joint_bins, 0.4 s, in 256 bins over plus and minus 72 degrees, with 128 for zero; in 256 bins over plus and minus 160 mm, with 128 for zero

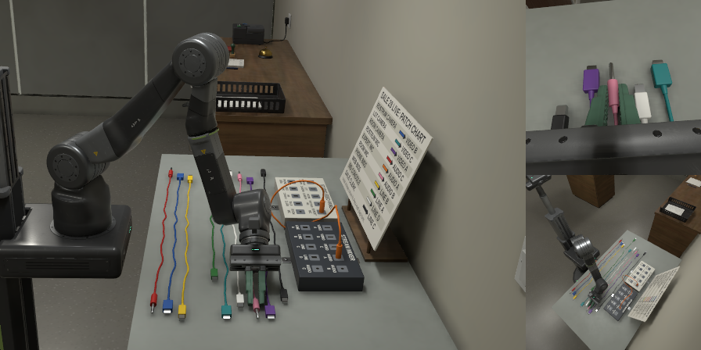R joints 22 54 106 -95 47 -26, 487 -339 877, 0 -79 -62, -100 -1 0, 13. Torso joints 475. Base. Camera 369 -1478 1664, 9 91 -39, 100 -8 6

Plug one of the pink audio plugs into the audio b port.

128 125 128 130 128 125 0 128 128 128 128
